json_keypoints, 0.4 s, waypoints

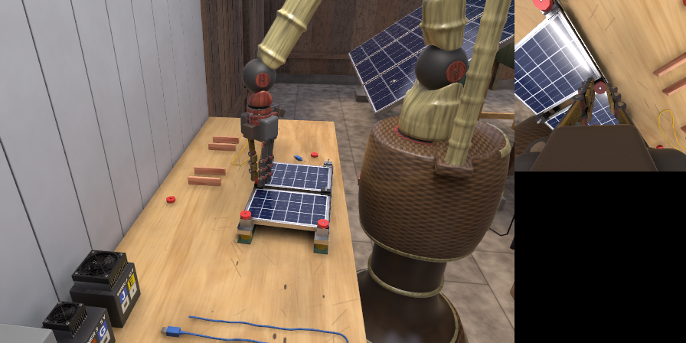R 453 275 86, 0 0 -100, 94 -34 0, 24. Base. Camera 136 1117 584, 32 -82 -47, -93 -36 -1
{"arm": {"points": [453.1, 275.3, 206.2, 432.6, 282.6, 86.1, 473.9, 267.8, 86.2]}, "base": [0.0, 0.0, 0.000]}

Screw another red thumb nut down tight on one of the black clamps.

{"arm": {"points": [454.2, 276.1, 206.5, 449.6, 292.2, 86.4, 458.4, 259.1, 86.6]}, "base": [0.4, 0.7, 0.000]}
